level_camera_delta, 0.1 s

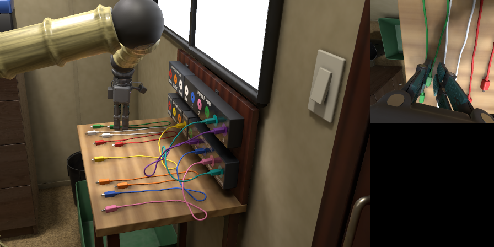R -203 584 1295, -5 100 -1, 8 -1 -100, 17. Camera 1366, 2 41 91, 100 -4 0

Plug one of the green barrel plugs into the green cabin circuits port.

R500500500500500500483
